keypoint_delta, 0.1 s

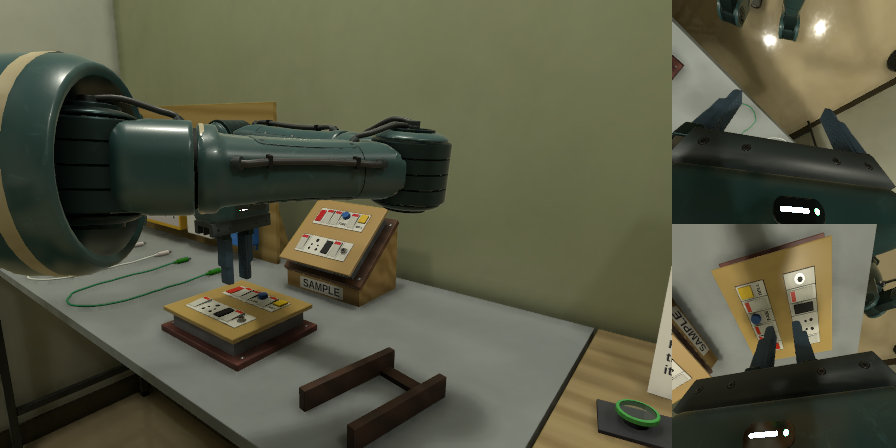R -158 236 676, 0 100 0, -64 0 -77, 24. L -587 87 616, 0 100 0, -100 0 -1, 110. Base. Camera 1116, 0 22 97, 100 0 0

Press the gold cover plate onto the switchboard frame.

R500464500523499528478499473 L500501500 B500500500
